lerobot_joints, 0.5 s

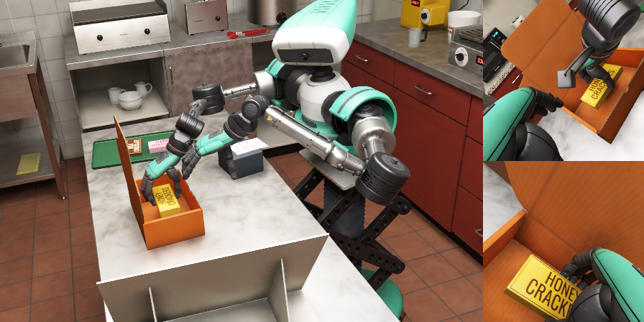R joints 95 11 -78 79 50 -86 68, 609 46 75, -1 0 -100, 100 -5 -1, 52, tips 15 12 125, 21 79 126, 4 79 125, -13 79 122, -27 76 109. L joints 93 66 -56 114 86 -75 17, 515 200 202, 9 -5 -99, -86 51 -10, 96, tips 15 12 123, 21 -104 125, 4 -106 126, -13 -107 122, -28 -103 103. Torso joints 202. Base. Camera 875 1300 842, -33 -82 -47, -91 40 -6
{"right_j1.pos": 95.3, "right_j2.pos": 11.2, "right_j3.pos": -78.0, "right_j4.pos": 79.1, "right_j5.pos": 49.5, "right_j6.pos": -86.2, "right_j7.pos": 67.7, "right_grip.pos": 54, "right_thumb_x.pos": 15.1, "right_thumb_y.pos": 12.3, "right_thumb_z.pos": 124.6, "right_index_x.pos": 21.2, "right_index_y.pos": 79.1, "right_index_z.pos": 125.6, "right_middle_x.pos": 4.0, "right_middle_y.pos": 79.2, "right_middle_z.pos": 125.5, "right_ring_x.pos": -13.2, "right_ring_y.pos": 78.5, "right_ring_z.pos": 121.6, "right_little_x.pos": -27.3, "right_little_y.pos": 76.3, "right_little_z.pos": 109.4, "left_j1.pos": 93.1, "left_j2.pos": 66.2, "left_j3.pos": -56.0, "left_j4.pos": 114.0, "left_j5.pos": 86.3, "left_j6.pos": -75.1, "left_j7.pos": 17.1, "left_grip.pos": 100, "left_thumb_x.pos": 15.0, "left_thumb_y.pos": 12.1, "left_thumb_z.pos": 122.9, "left_index_x.pos": 20.8, "left_index_y.pos": -104.3, "left_index_z.pos": 124.7, "left_middle_x.pos": 4.0, "left_middle_y.pos": -106.2, "left_middle_z.pos": 125.6, "left_ring_x.pos": -12.6, "left_ring_y.pos": -106.7, "left_ring_z.pos": 121.7, "left_little_x.pos": -28.1, "left_little_y.pos": -103.0, "left_little_z.pos": 103.0, "t1.pos": 202.4, "forward.pos": 0.0, "left.pos": 0.0, "turn_left.pos": 0.0}

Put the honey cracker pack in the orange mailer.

{"right_j1.pos": 90.6, "right_j2.pos": 11.8, "right_j3.pos": -80.9, "right_j4.pos": 79.7, "right_j5.pos": 45.6, "right_j6.pos": -82.1, "right_j7.pos": 70.3, "right_grip.pos": 38, "right_thumb_x.pos": 15.7, "right_thumb_y.pos": 24.6, "right_thumb_z.pos": 123.4, "right_index_x.pos": 21.1, "right_index_y.pos": 72.0, "right_index_z.pos": 125.0, "right_middle_x.pos": 4.0, "right_middle_y.pos": 76.3, "right_middle_z.pos": 125.0, "right_ring_x.pos": -12.8, "right_ring_y.pos": 76.4, "right_ring_z.pos": 121.8, "right_little_x.pos": -27.3, "right_little_y.pos": 76.2, "right_little_z.pos": 109.4, "left_j1.pos": 92.9, "left_j2.pos": 66.3, "left_j3.pos": -56.1, "left_j4.pos": 114.1, "left_j5.pos": 86.2, "left_j6.pos": -74.9, "left_j7.pos": 17.1, "left_grip.pos": 100, "left_thumb_x.pos": 14.9, "left_thumb_y.pos": 12.4, "left_thumb_z.pos": 123.5, "left_index_x.pos": 20.5, "left_index_y.pos": -105.4, "left_index_z.pos": 124.6, "left_middle_x.pos": 3.9, "left_middle_y.pos": -106.4, "left_middle_z.pos": 125.6, "left_ring_x.pos": -12.5, "left_ring_y.pos": -107.0, "left_ring_z.pos": 121.5, "left_little_x.pos": -28.3, "left_little_y.pos": -104.1, "left_little_z.pos": 102.9, "t1.pos": 203.3, "forward.pos": 0.0, "left.pos": -0.1, "turn_left.pos": 0.0}
